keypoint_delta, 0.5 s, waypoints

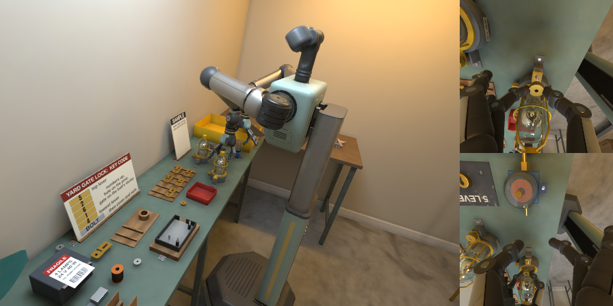R 175 680 1493, -3 98 -17, 98 -1 -22, 41, tips 0 -30 145, 23 103 129, 0 29 146, -23 103 129. L 89 725 1328, -4 98 -17, 97 0 -23, 19, tips 0 19 144, 23 -79 145, 0 -17 146, -23 -79 145. Base. Camera 824, 8 46 89, 99 -16 0

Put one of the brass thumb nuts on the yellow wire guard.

R499499499495500501504500499t500499500i500499500m500500500r500500500 L499501498485500504514500497t500486495i500500500m500521491r500500500 B500500500
